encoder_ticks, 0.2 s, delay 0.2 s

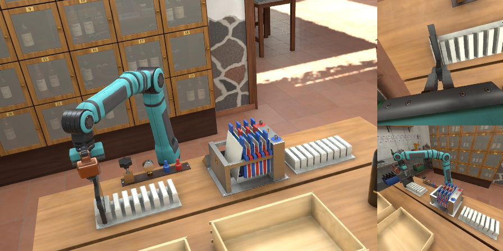R joints 23 3 84 0 93 -35, 631 -242 1081, 0 0 -100, -20 98 0, 12. Base. Camera 1771 101 1829, -89 1 -46, 7 99 -12
2311,2077,3007,2050,3107,1655,12,0,0,2048

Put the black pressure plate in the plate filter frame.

2308,2101,2858,2050,3230,1657,0,0,0,2048
